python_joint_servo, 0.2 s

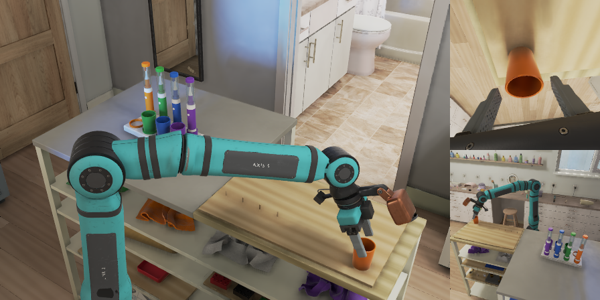R joints 52 -1 102 -15 58 38, 428 -550 969, 4 -42 -91, 99 11 0, 72. Base. Camera -548 -732 1856, 72 43 -55, 51 -86 -1
arm.servo_j([0.907, -0.024, 1.788, -0.262, 1.018, 0.656])
arm.gripper.move(0.072)
base.move(0.000, 0.000, 0.000)

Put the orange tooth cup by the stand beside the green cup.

arm.servo_j([0.907, -0.023, 1.804, -0.266, 1.000, 0.662])
